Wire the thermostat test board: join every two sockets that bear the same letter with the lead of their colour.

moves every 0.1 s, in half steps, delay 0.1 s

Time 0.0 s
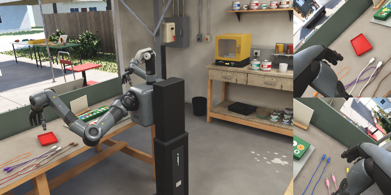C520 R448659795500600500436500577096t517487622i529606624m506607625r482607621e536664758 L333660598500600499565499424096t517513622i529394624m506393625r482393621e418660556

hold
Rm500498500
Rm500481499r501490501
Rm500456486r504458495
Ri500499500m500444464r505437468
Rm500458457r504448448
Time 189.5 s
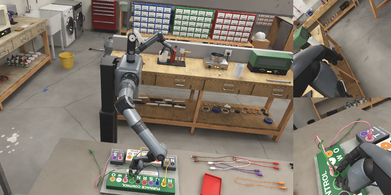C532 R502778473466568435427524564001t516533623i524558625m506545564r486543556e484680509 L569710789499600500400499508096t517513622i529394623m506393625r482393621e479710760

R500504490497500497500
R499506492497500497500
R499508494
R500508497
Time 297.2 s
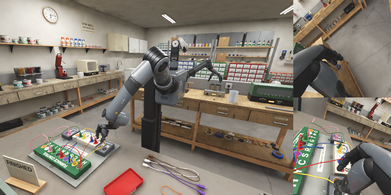C519 R440628416471596497431482570009t517529623i525564625m506544575r487540567e514511395 L689574613500600501411499546096t517513622i529394623m506393625r482393621e595573620

R617526500548478486500
R622528504540478479500
R622528504531480474500
R620526505529478473500
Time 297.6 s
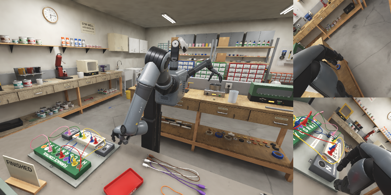C519 R466633417479594527418468548009t517529623i525564625m506544575r487540567e515510395 L689574612500600501411499546096t517513622i529394623m506393625r482393621e595573620

R616526504532468476500
R610526504537460482500
R599524503539454489500
R591522503537448495500
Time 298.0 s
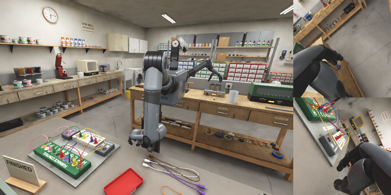C519 R491637419486588546406474520009t517529623i525564625m506544575r487540567e512515393 L689574613500600501411499546096t517513622i529394623m506393625r482393621e595573620

R587522502532446497500
R579526503528450498500
R563536505523456501500
R543546505515468500500
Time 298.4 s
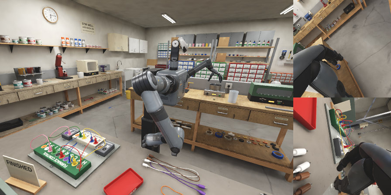C519 R509642420468576557405477477009t517529623i525564625m506544575r487540567e501539388 L689574612500600501411499546096t517513622i529394623m506393625r482393621e595573620

R520548502506484500500
R504538501
R499518502
hold
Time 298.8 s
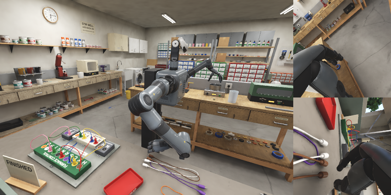C519 R515651420459571557410479462009t517529623i525564625m506544575r487540567e498559388 L689574612500600501411499546096t517513622i529394623m506393625r482393621e595573620

R498500501
hold
hold
hold
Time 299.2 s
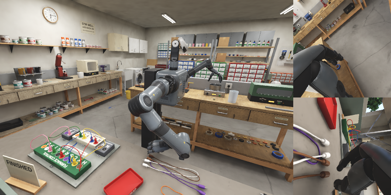C519 R515651421459572557410479462009t517529623i525564625m506544575r487540567e498560388 L689574613500600501411499546096t517513622i529394623m506393625r482393621e595573620

hold
R498500499
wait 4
R500504500
R500508500
R501510498
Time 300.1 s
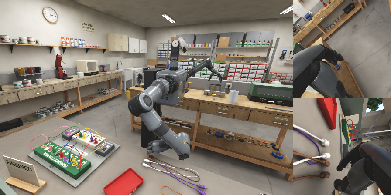C519 R514651421459572557410479462009t517529623i525564625m506544575r487540567e498560388 L689574613500600501411499546096t517513622i529394623m506393625r482393621e595573620

R501510498
R502508501
R501508502
R500508500
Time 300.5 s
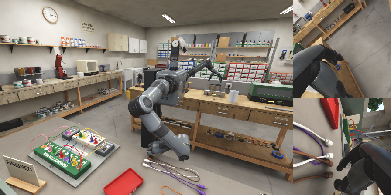C519 R515654420459572557410479462009t517529623i525564625m506544575r487540567e498562388 L689574612500600501411499546096t517513622i529394623m506393625r482393621e595573620

R500510500
R500510500
R500510500
R500512500
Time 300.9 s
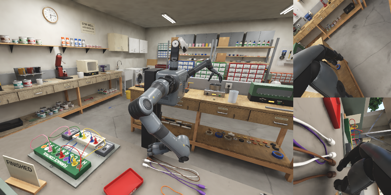C519 R515656421459572557410479462009t517529623i525564625m506544575r487540567e498564388 L689574613500600501411499546096t517513622i529394623m506393625r482393621e595573620

R500512500
R500512500
R500510500
R500510500
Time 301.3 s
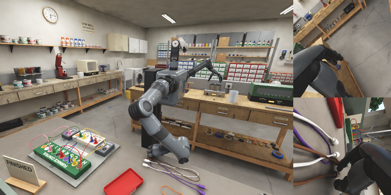C519 R515658421459572557410479462009t517529623i525564625m506544575r487540567e498566389 L689574613500600501411499546096t517513622i529394623m506393625r482393621e595573620

R501512498
R498498499i500501500
Rt502498501
hold
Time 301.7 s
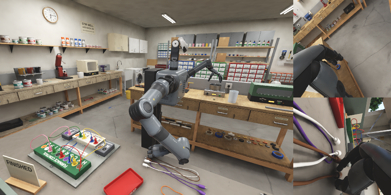C519 R515659421459572557410479462008t516530623i525564625m506544575r487540567e498567389 L689574613500600501411499546096t517513622i529394623m506393625r482393621e595573620

hold
hold
hold
hold
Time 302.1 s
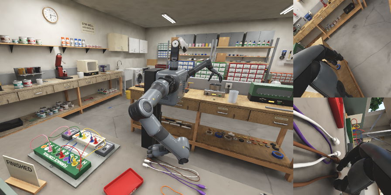C519 R515659421459572557410479462009t516529624i525564625m506544575r487540567e498567389 L689574613500600501411499546096t517513622i529394623m506393625r482393621e595573620

hold
R501508498t500505500i499495500
R500514500t500506500
R498514499i499494500
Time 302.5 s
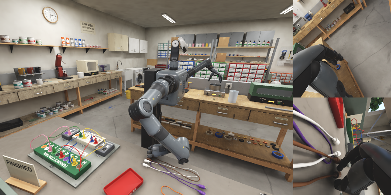C519 R515659421460572557410479462008t515530624i525564625m506544575r487540567e498567389 L689574613500600501411499546096t517513622i529394623m506393625r482393621e595573620

R498514499t503501499i500498499
Rt503507498i499491497m500500499r500500498
Rt504514495i499485494m500500497r500500497
Rt504518494i498481492r500500497
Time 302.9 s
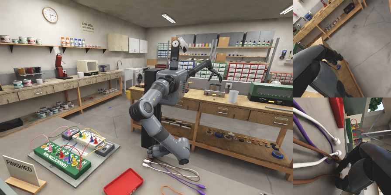C519 R515659421459571557410478462003t515533623i525561625m506544575r487540567e498568389 L689574613500600500411499546096t517513622i529394623m506393625r482393621e595573620

Rm500500497r500500497
Rm500500497r500500497
R500508500m500500497r500500497
R499486498m500500497r500500497
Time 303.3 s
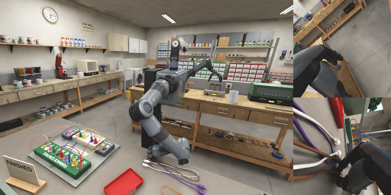C519 R515659420458571556410477462000t515536622i525560625m506544571r487540563e498568389 L689574613500600501411499546096t517513622i529394623m506393625r482393621e595573620

R492456493497502497500m500500497r500500497
R463432478484510504500t504512496i499485494m500500497
R431424466472522510500t503507498i499491497m500500497r500501497
R407436463460532513500t503505499i500493498m500500497
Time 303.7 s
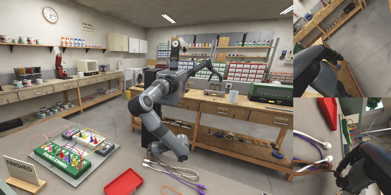C519 R511651418460574554409476466000t515535622i525560624m506544567r487540559e498556388 L689574612500600501411499546096t517513622i529394623m506393625r482393621e595573620

R397454466452536514500t502507498i499492497
R400462480447538515500t502509498i499490497m500501498r500501499
R407464497447538515500t502511497i499488496r500502499
R416464514447538515500t502513496i499486495
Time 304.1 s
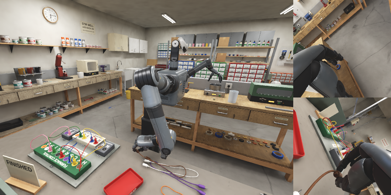C519 R490641411464586536408461501001t516534623i525560625m506544564r487541557e506527389 L689574613500600501411499546096t517513622i529394623m506393625r482393621e595573620

R422464528447538515500t503515495i499485494
R428466538447538515500t503516494i499483493
R431466542450538514500
R432466544448538513500t504516494
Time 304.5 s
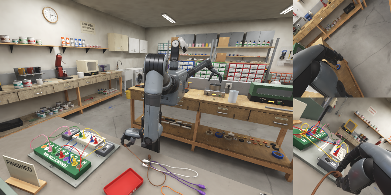C519 R473634415461591512419460543000t515535623i525559625m506545563r486543556e515515392 L689574613500600501411499546096t517513622i529394623m506393625r482393621e595573620

R433468542448538513500t504516495
R433468542448538513500
R433470542448538513500
R429472539448538513500
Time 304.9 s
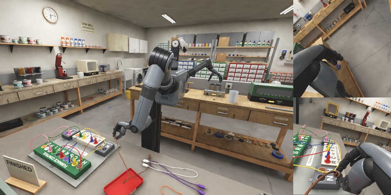C519 R458627424452587489440476576000t514536622i525559625m506545563r486543556e519511394 L689574613500600501411499546096t517513622i529394623m506393625r482393621e595573620

R428478537448538511500
R430502531448536511500
R436530524453532511500
R458560514470522508500
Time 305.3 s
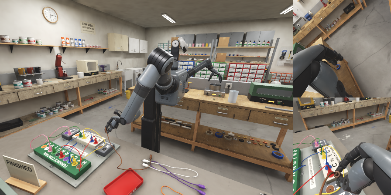C519 R443623431440575473465506594000t514536623i525559625m506545563r486543556e517513393 L689574613499600501411499546096t517513622i529394623m506393625r482393621e595573620

R484580504487508502500
R498574499
R502552499
R502526501
